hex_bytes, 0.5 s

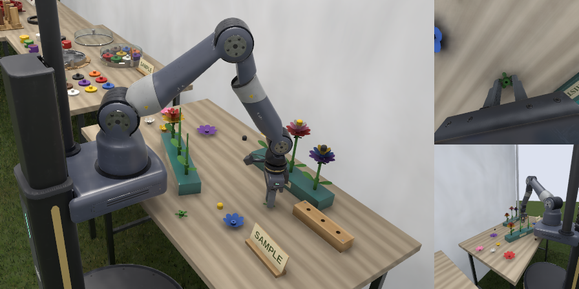R 224 857 1104, 0 100 0, -2 0 100, 26. Base. Camera 876, 3 51 86, 100 -6 0

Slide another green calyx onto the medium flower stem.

7FF8038057F4809800D49800800800
